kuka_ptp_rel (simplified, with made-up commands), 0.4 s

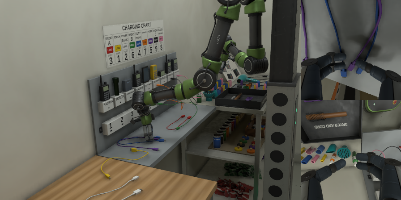R joints 44 -12 126 -20 -77 -131, 338 -489 218, 23 1 -97, 0 100 1, 21, tips 0 -19 129, 12 19 131, -12 19 131. L joints 13 10 67 36 -82 96, 481 253 5, -20 1 -98, 37 -92 -9, 21, tips 0 19 130, 12 -18 131, -12 -19 131. Torso joints 816. Base. Camera -281 1555 646, 48 -83 -27, -87 -49 -6

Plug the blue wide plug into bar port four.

R: GRIP(20.9)
L: PTP_REL {A1 0.43, A2 -1.82, A3 6.42, A4 0.14, A5 -4.02, A6 2.32}
L: GRIP(20.4)
